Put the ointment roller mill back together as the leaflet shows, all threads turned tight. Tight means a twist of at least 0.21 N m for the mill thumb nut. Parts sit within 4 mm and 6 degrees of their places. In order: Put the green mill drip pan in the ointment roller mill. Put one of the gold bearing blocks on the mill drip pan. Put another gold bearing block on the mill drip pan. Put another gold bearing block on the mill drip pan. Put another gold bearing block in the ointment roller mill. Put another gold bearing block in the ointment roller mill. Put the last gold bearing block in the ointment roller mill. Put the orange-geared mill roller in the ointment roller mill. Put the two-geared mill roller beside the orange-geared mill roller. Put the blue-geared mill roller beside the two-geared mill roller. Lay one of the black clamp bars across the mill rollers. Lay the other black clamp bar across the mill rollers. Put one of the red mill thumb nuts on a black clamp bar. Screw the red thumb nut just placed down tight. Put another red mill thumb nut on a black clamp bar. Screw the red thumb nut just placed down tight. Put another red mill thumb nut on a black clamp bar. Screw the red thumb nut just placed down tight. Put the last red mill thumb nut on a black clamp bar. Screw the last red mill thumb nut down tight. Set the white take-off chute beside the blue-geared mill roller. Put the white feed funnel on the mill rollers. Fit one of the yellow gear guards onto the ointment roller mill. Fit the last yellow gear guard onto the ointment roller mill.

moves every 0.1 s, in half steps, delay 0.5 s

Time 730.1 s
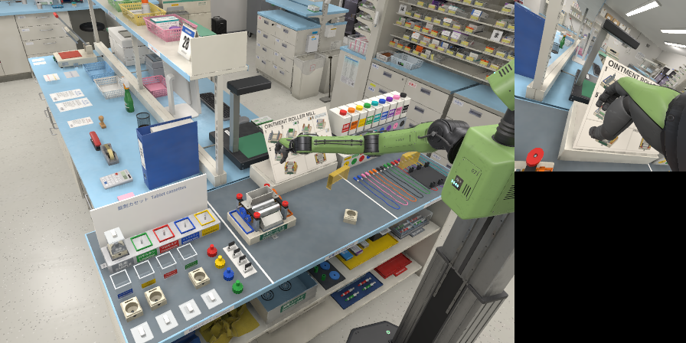C536 R545738617483595526474470592044t515518624i524576625m506576625r490540566e635691578

R585542541503488495500
R585542541498486494500
R587542540494484494500
R587542540490484489500
R589540540487484485500
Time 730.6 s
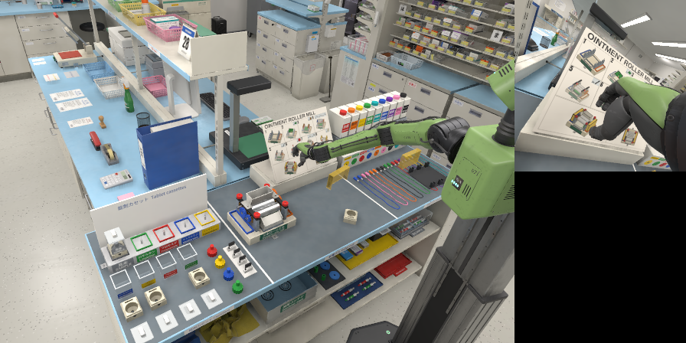C536 R568749628484592535469462587044t515518624i524576625m506576625r490540566e651681589

R590536542484486484500
R591530543484488482500
R592526547483490480500
R592520549485490480500
R591514550485490482500
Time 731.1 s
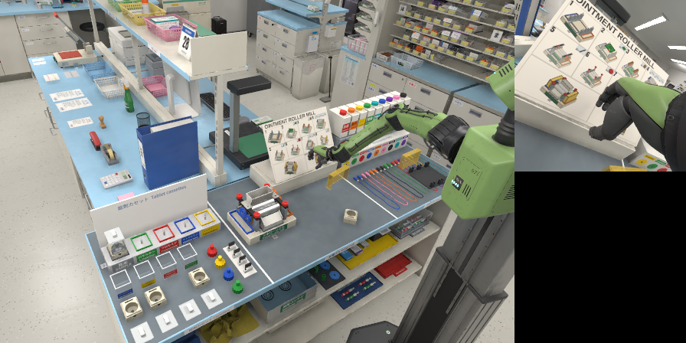C536 R589758638486595529456468584044t515518624i524576625m506576625r490540566e657668595

R584510542488490483500
R574508532489488487500
R558508521492490490500
R542508513496494495500
R521504506
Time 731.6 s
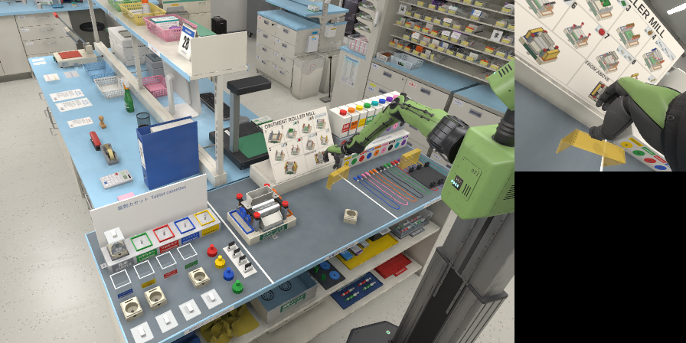C536 R616766651502599512443491581044t515518624i524576625m506576625r490540566e661660598

R507500502499498498500
R499500498
R499500498500500500500
hold
hold
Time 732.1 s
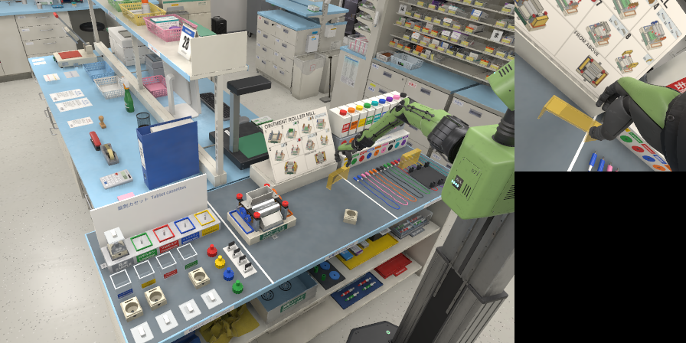C536 R630768656509599506437501577044t515518624i524576625m506576625r490540566e666663597

R491504486492498503500
R483510474487494506500
R483522476491494510500
R489532485496496512500
R495534491501498510500
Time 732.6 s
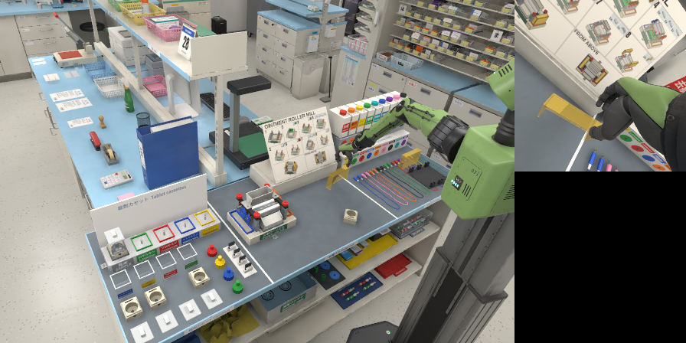C536 R630768656509599506436501577044t515518624i524576625m506576625r490540566e666663597

R499530496503498508500
R500518500
hold
hold
Rt500504500i500496500m500496500
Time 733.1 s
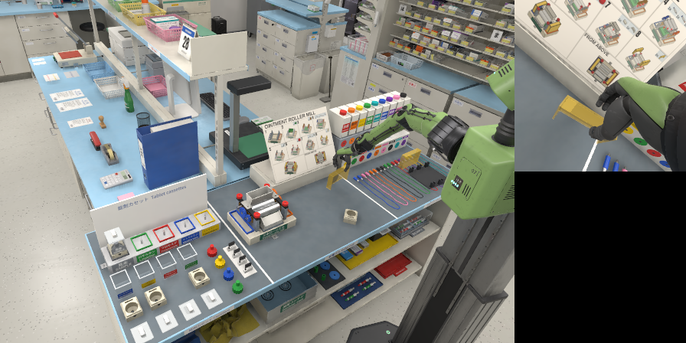C536 R626774651501600500433501574044t515518624i524576625m506576625r490540566e670671595

Rt500505500i500495500m500495500
Ri500495500m500495500
Rt500504500i500495500m500495500
Rt500504500i500495500m500495500
R499500498t500504500i500495500m500495500
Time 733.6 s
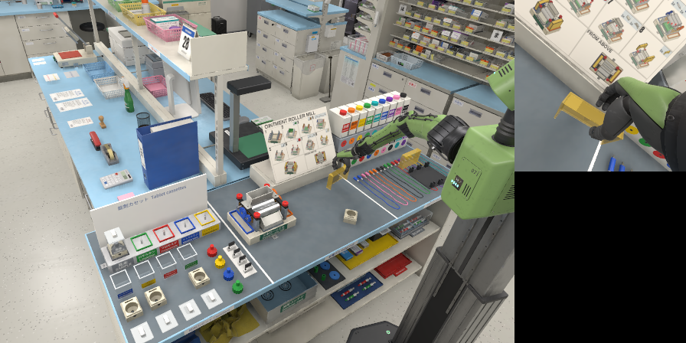C536 R626777651499600501433499574044t515518624i524576625m506576625r490540566e671675593

Rt500504500i500495500m500495500
Rt500501500i500499500m500499500
Rt500505499i500498499m500498499r500500499
R500500500t500509498i500497499m500497499r500500497
hold
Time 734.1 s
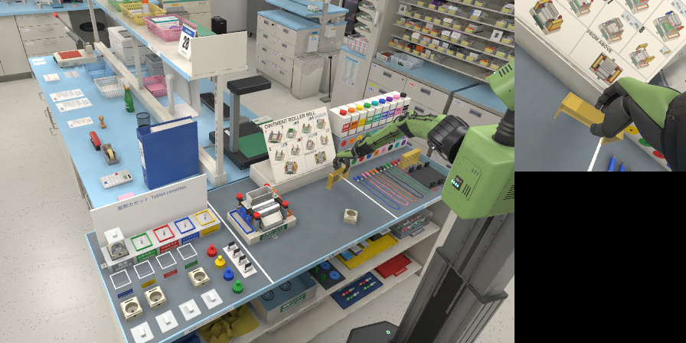C536 R626777651499600501433499574029t515524625i524568626m506568625r490540566e671675593

Rt500509498i499495499m500495498r500500497
Rr500500497
Rt501508498r500500497
Rr500500497
R500498500
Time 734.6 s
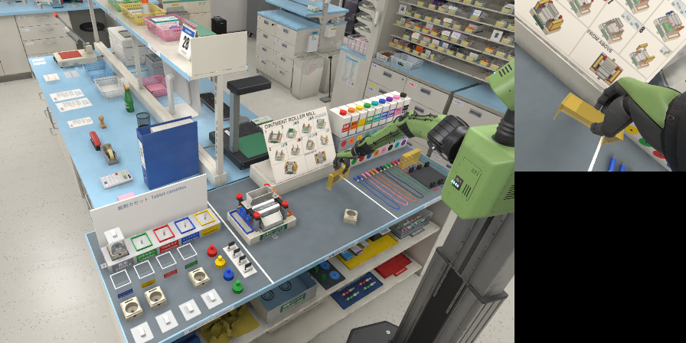C536 R626777651499600501433499574027t515525624i524567625m506567626r490540565e671675593

R500486500499500498500r500501497
R498472501496500495500
R494460502496500493500
R488456502493498492500r500501499
R478458499489486493500
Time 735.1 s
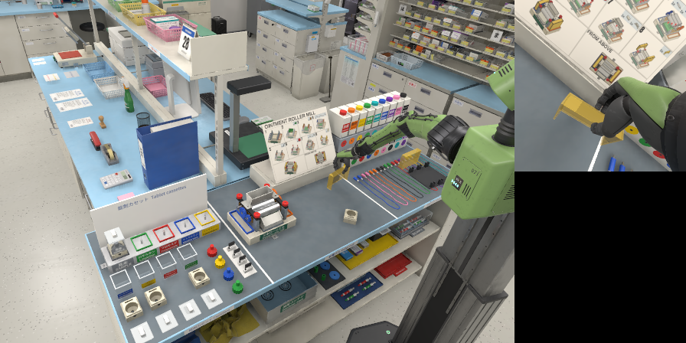C536 R626777651499600501433499574026t515525624i523566625m506567625r490540560e671675593

R470462498486474496500
R469462496485466501500
R473462490484464501500
R477458487484464503500
R477456487486464503500
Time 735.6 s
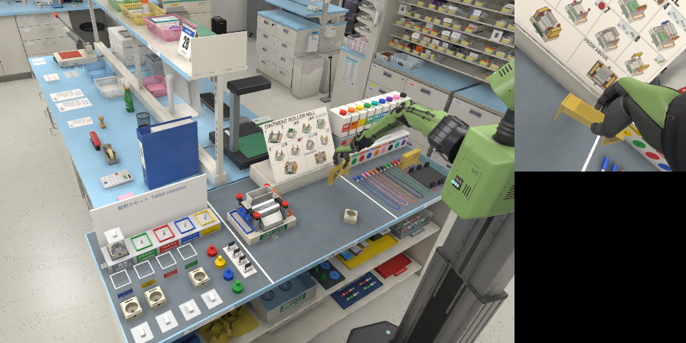C536 R624767651505600495430507571026t515525624i523566625m506566625r490542557e665663597

R473450488489464504500
R468446487491464505500
R466442488492464507500
R462438487494464508500
R458434487497464509500
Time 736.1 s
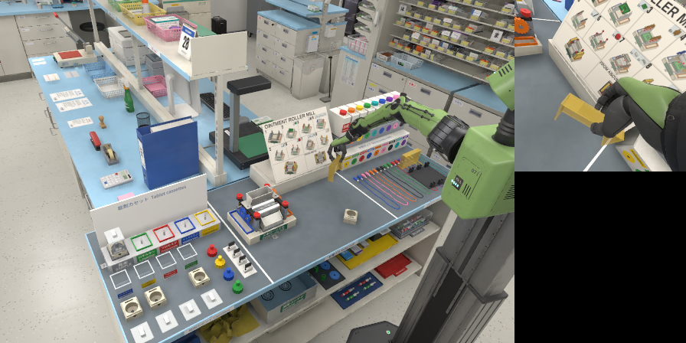C536 R616757649507598483411514544026t515525624i523566625m506566625r490542557e659661598

R453428484497464511500
R450424483497464511500
R449424481499466511500
R456432481499470511500
R466446482499476509500
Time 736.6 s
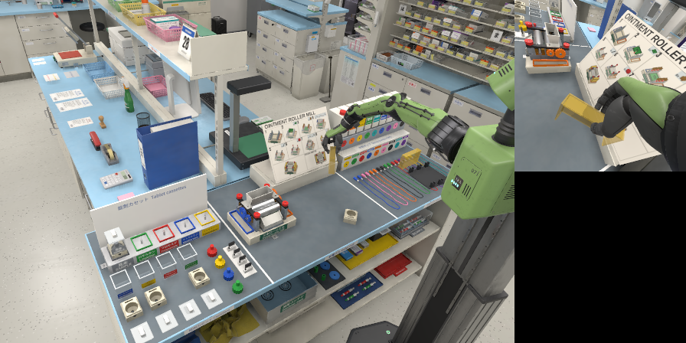C536 R608743646508598480402511514026t515525624i523566625m506566625r490542557e654659597

R484470489499486504500
hold
R502498499
hold
B501500501
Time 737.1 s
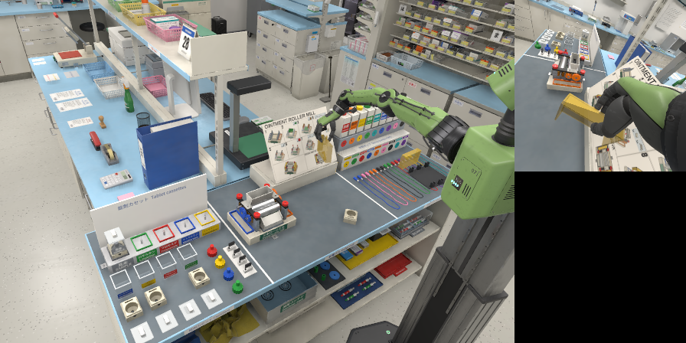C536 R595723641503598481402500482026t515525624i523566625m506566625r490542557e644653597

B506500508
B516500522
R495500497 B528501542
R487502494 B539503562
R482500489 B547504574
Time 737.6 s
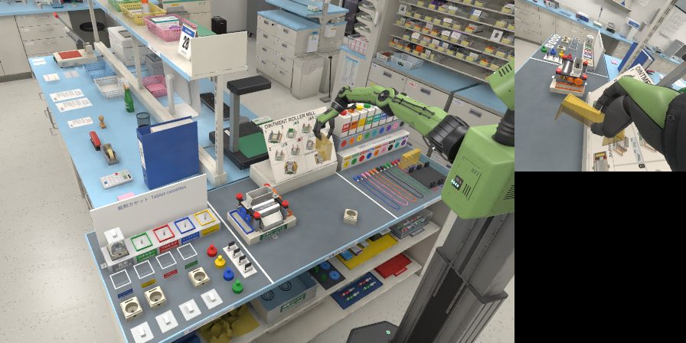C536 R594722641503598481402500480026t515525624i523566625m506566625r490542557e644653596

B552505579
R497498493 B554505581
R506496497 B554506580
B551505573
B546505563
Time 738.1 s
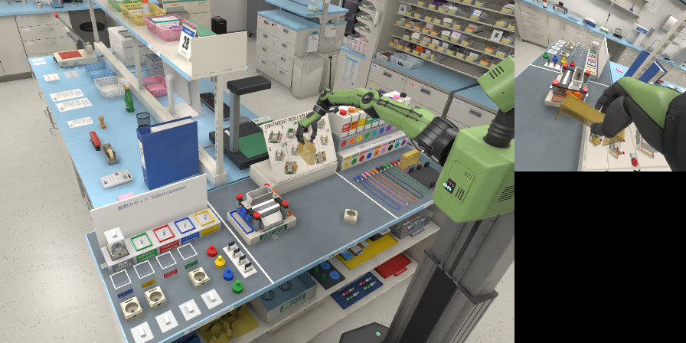C536 R558722621506598481406499467026t515525624i523566625m506566625r490542557e613653584

B537504549
R506498502 B526503535
R511496507 B514502517
hold
R512496512
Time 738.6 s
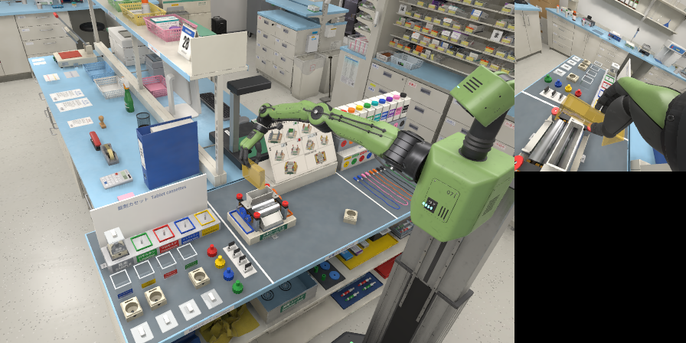C536 R499722569511598484418500443026t515525624i523566625m506566625r490542557e563653549

hold
hold
hold
hold
hold
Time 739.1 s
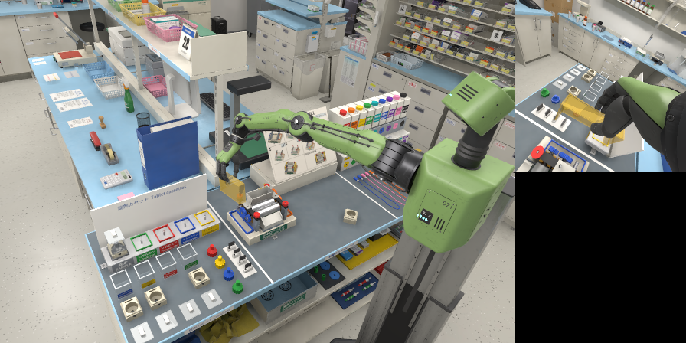C536 R488722555512598485422500438026t515525624i523566625m506566625r490542557e552653537

Rm499497499r500501499
hold
hold
B500500500
hold
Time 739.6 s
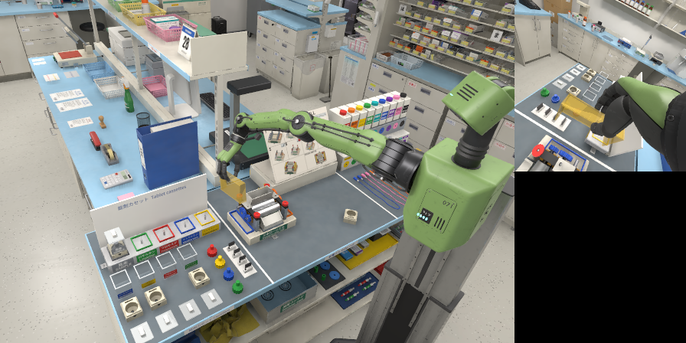C536 R487722554512598485422500438026t515525624i523566625m506566625r490542557e552653538

hold
hold
hold
R503512496
R503528492502502500500
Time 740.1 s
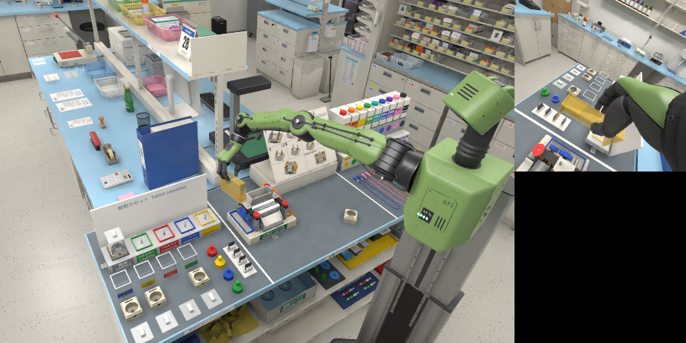C536 R487722554512598485422500438026t515525624i523566625m506566625r490543556e552653538

R505546491502504500500
R507556491504506503500
R509562493505506505500
R509562495507506507500
R505562497511508510500
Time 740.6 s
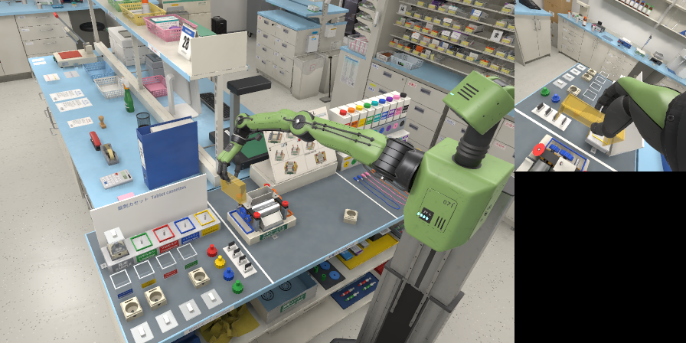C536 R488725554511598485421500438026t515525624i523566625m506566625r490543556e552653538

R503562496513510510500
R506560499510510512500
R514554504508508511500
R528536516503502505500
R539518526500498498500
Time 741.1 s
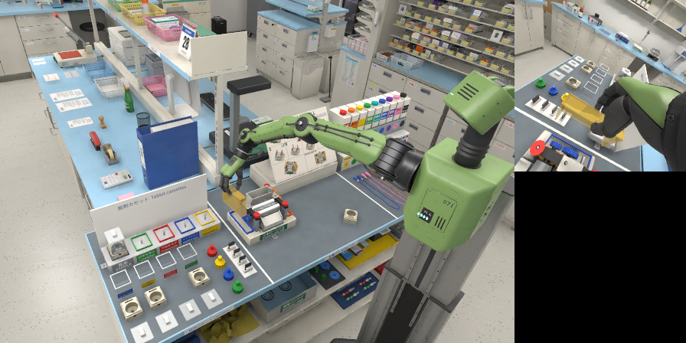C536 R489740552507599489418500442026t515525624i523566625m506566625r490543556e556656540

R539508526499498496500
R530504519496498497500
R517502509
hold
hold
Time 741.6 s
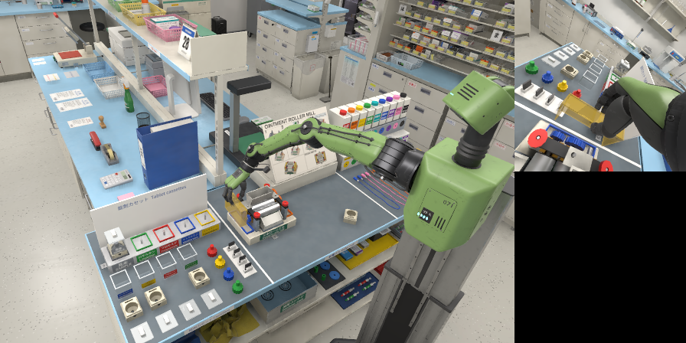C536 R493753555500600496415498447026t515525624i523566625m506566625r490543556e561662543

R500498500
Rt499509499i500495499
hold
hold
hold
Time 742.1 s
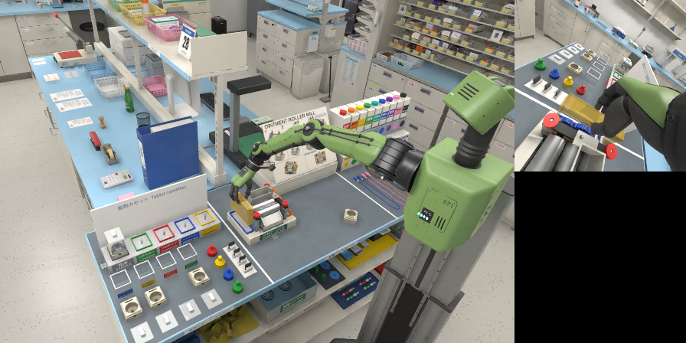C536 R498754558501600494416498446026t515525624i523566625m506566625r490543556e564664544

R500500500502500500500
Rt502509498
R502498502
hold
hold
R500500498
